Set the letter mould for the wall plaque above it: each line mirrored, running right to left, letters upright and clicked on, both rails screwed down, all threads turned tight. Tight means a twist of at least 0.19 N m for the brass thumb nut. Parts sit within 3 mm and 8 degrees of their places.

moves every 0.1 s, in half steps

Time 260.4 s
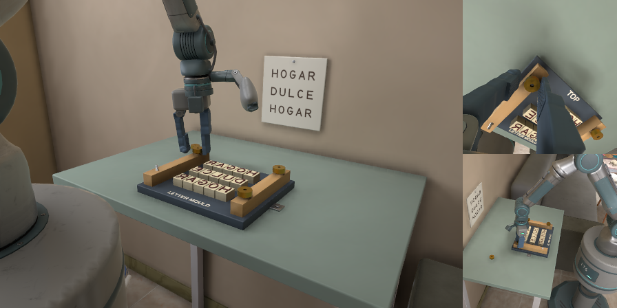C519 R482567446507600500599493491035e452431390

R501496510500404500500
R498496516500378500500
R493496513500378500500
R489496511501378499500
R486498508501378499500
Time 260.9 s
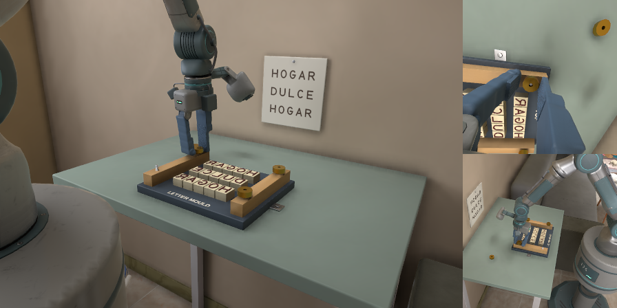C519 R481567450504600505558493581035e452431390

R483498505501378501500
R483498503501378501500
R482496498501378501500
R482496496500378500500
R483496491500378500500
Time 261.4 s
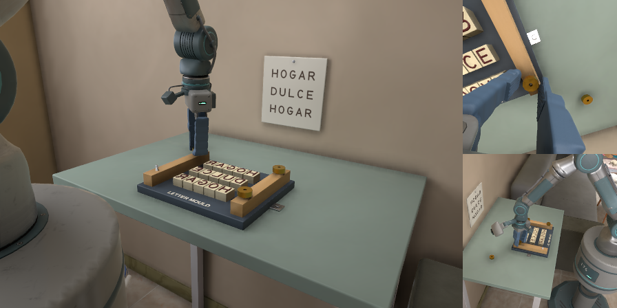C519 R477567451497600506457494590035e452431390

R485498487500378500500
R487498484501378501500
R489498483500378503500
R493498482499378501500
R496498482500378500500
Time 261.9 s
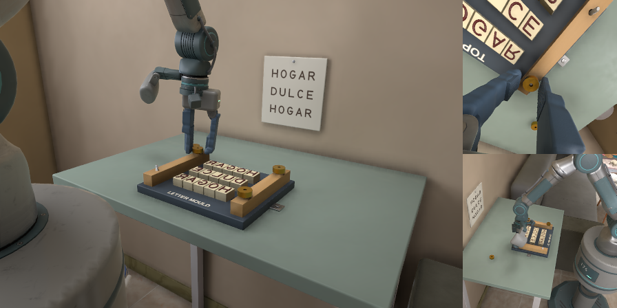C519 R474567447493600500400493505035e453431390

R500496480500378500500
R503496480500380500500
R507496482500380500500
R510498485500378500500
R514498489499378499500
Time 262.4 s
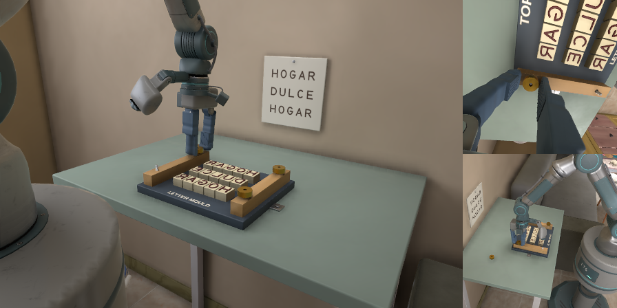C519 R476567443496600494447493415035e452431390

R514498492499378499500
R514498494499378499500
R514498497500384500500
R510498502500414500500
R506498503500450500480
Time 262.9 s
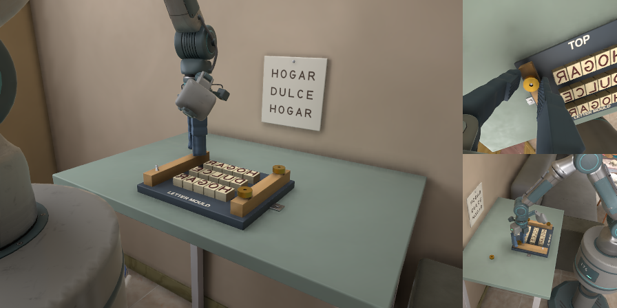C519 R480567443502600493535493407035e452431390

R500496503501480499500
R500496500501494499500
hold
hold
hold
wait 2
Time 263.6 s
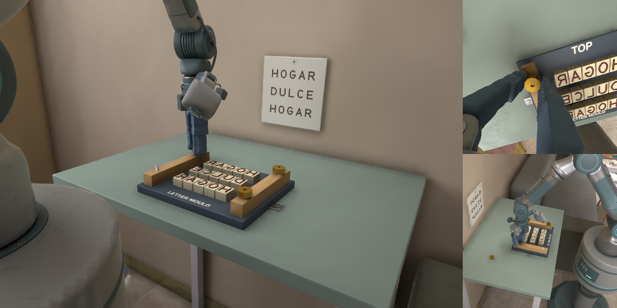C519 R480567444503600493540493409026e452431391

R493496496500548500500
R487496496500598500500
R484496498500624500500
R484496501500626500500
R484496504500626500500
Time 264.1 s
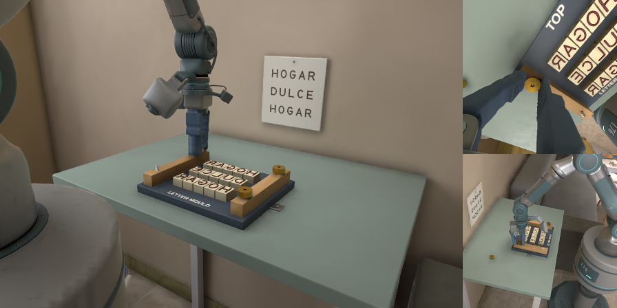C519 R477567444498600493466493406026e452431391

R487498507500626500500
R490498510501624501500
R491498511503624500500
R496496513501626499500
R498496513500626500500
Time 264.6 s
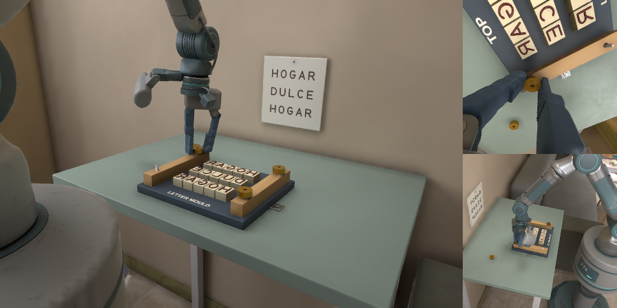C519 R475567446493600498401493488026e453431390

R501496513501624499500
R504496513501624499500
R507496510501626499500
R510496507501626499500
R511496506501626499500
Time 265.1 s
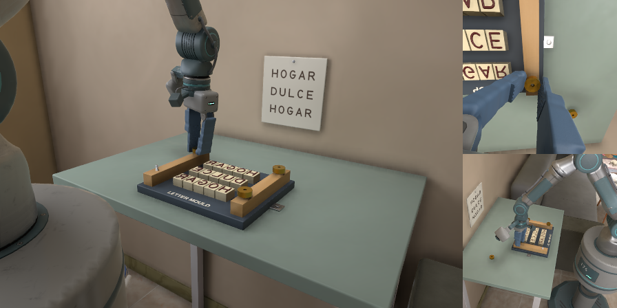C519 R476567450496600505444493583026e453431390

R513496502501622499500
R511496500500608500500
R510496499500594500500
R510496496499586499500
R509496494499586499500
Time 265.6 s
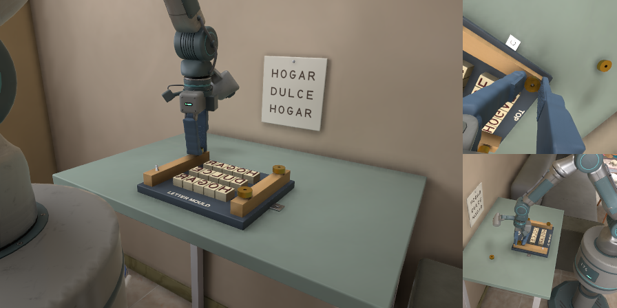C519 R479567450502600507532493595026e452430390

R507496493499584499500
R506496492500584500500
R506496492500584500500
R504496490500582500500
R497496500500474500500
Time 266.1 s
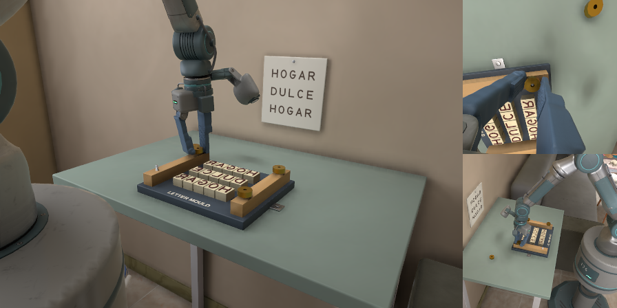C519 R481567449506600504586493550026e452430390

hold
hold
hold
R499498499
R499498499501504499500
R500498497501520499500
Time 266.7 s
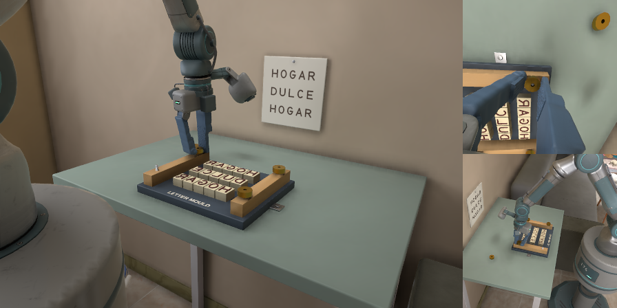C519 R481567449505600505572493569025e452430390

R500498497501528499500
hold
hold
hold
R499498499500504500510
R499498499500504500509
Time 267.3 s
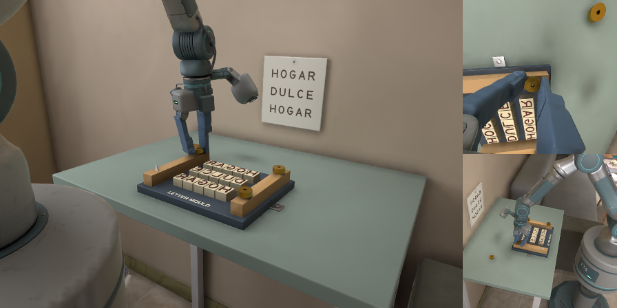C519 R481567449506600504579493561026e452430390

hold
hold
hold
hold
R500490497500496500500
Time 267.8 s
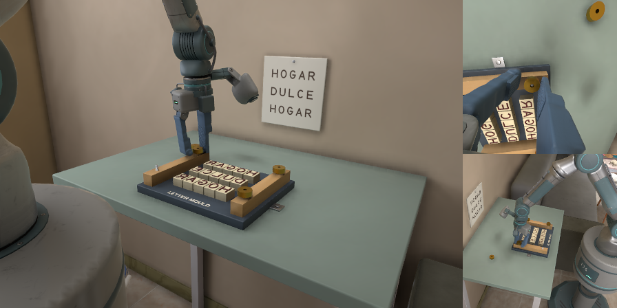C519 R481567449506600504580493560035e452430390

R500476497500484500500
R497460506500462500500
R493450521497430500500
R485454548496404501500
R475472580497388503500
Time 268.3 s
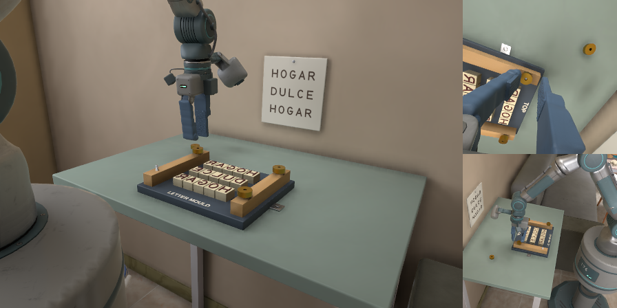C519 R479558456503600504538495592035e450428388

R466494606500382503500
R462512618501380501500
R463528620503384503500
R465548613506388503500
R472556592506404503500
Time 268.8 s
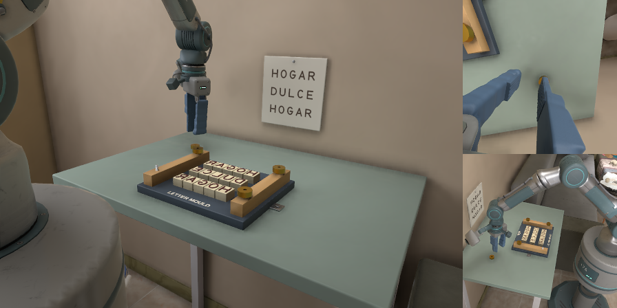C519 R471564485496600504441495581035e449444405

R480546559504432501500
R488526528504462501500
R496508507
hold
hold
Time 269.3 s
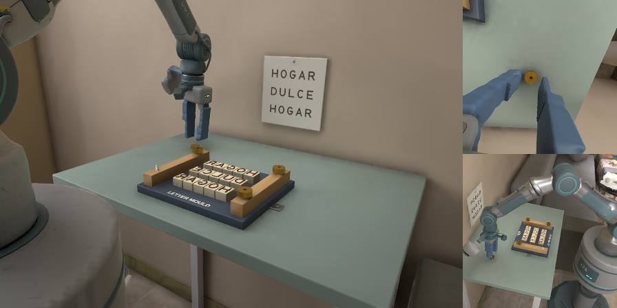C519 R469570491494600504424493564035e450452412

hold
R499508499
R500518497
R500528497
R500528497
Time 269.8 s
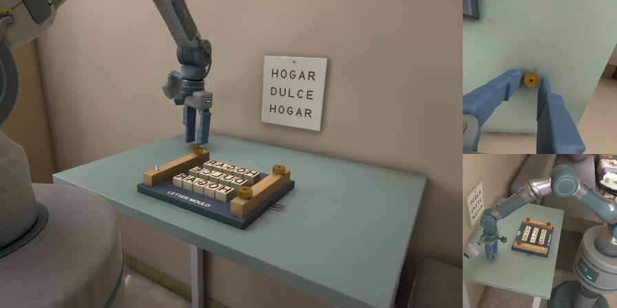C519 R469574491494600504424493565035e450454413

R500524497
R500518497
R500510497
R500504497
hold
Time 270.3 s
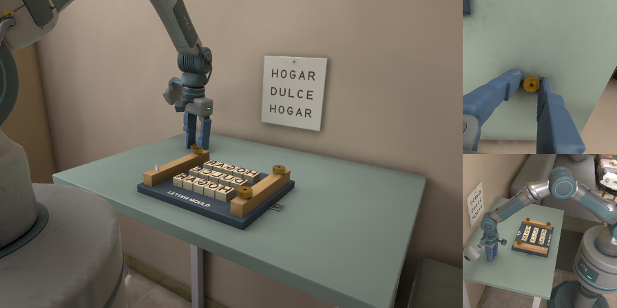C519 R469578491494600504424493565035e451457414

R499498496501500499479
hold
hold
hold
hold
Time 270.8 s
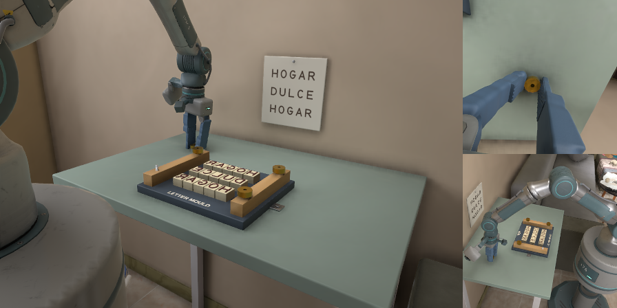C519 R469578490495600505424493565026e451456414

hold
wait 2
R499482496500492500500
R497464491500478497500
R497434480501448496500
R495418466501422493500
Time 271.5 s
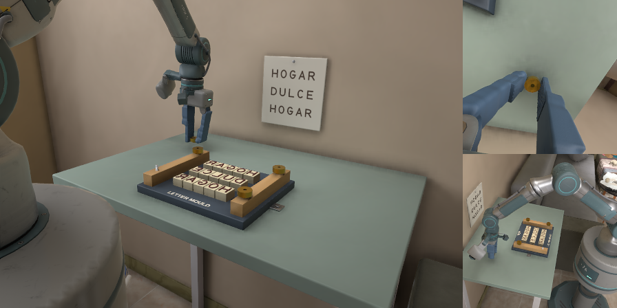C519 R469570488496600504410494544026e450452412

R495426449501402493500
R492454432500396494500
R491482414499394493500
R490492404499394493500
R487496398497394494500
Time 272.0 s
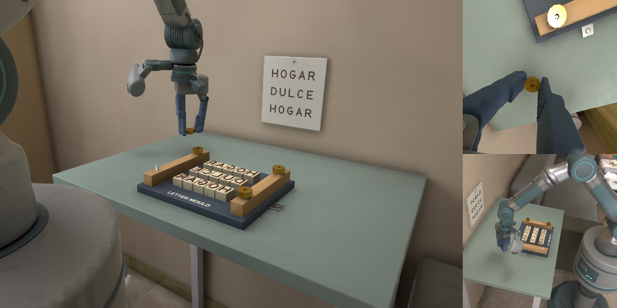C519 R467562469499600503410500456026e447437399

R488496397496394496500
R488498397496394496500
R490498398496394496500
R490496398496396496500
R488496397494396494500
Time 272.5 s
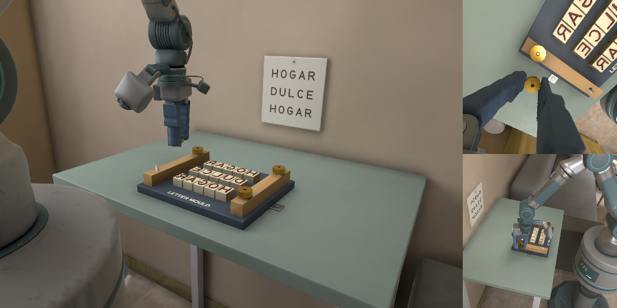C519 R465562443501600500481500402026e444426386

R488496397494396494500
R488498399493396496500
R491498408492396497500
R492498421492398497500
R494496439493400499500
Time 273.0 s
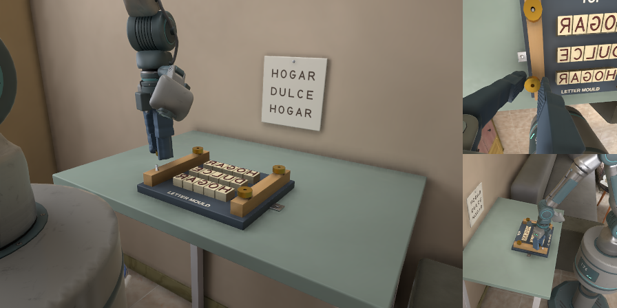C519 R463562421505600498566495425026e441418375

R495496455493408499500
R496498473493434499500
R497498486496462499500
R497498494497484500500
hold
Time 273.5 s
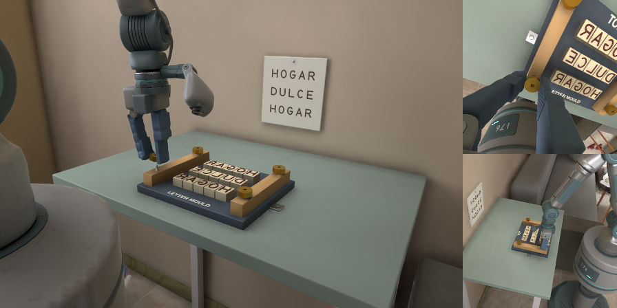C519 R462562416507600496591492459026e440417372

hold
hold
R499502499501500499500
R500506500
R500510500
R500510500
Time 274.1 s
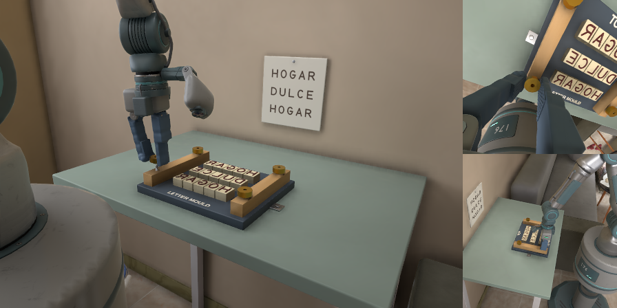C519 R462563416507600496591492459026e441418373

R499510499
R497508497
R497508497
R499508499
hold
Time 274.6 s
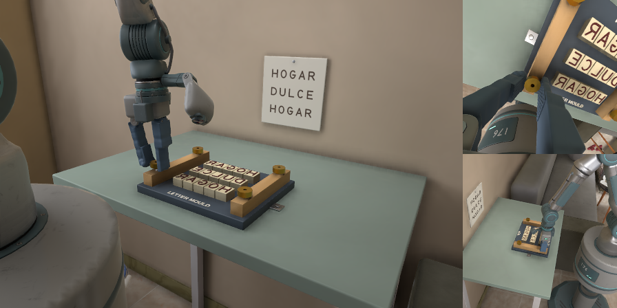C519 R462566416507600497591492459026e442419376

hold
R496498493500548500500
R492498489500598500500
R486498489500624500500
R485498490500624500500
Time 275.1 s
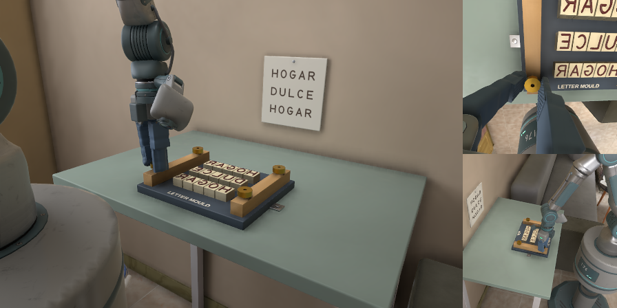C519 R461566415505600493557492418026e442419376

R483498494500624500500
R483498497500626500500
R483498500500626500500
R483498503500624500500
R486498506500624500500
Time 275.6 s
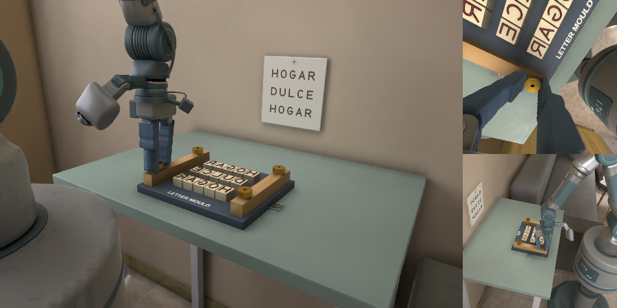C519 R458566415497600493453492412026e443419376

R487498510501624501500
R490498510501624501500
R493498513501624501500
R496498513501624501500
R498498513501624501500
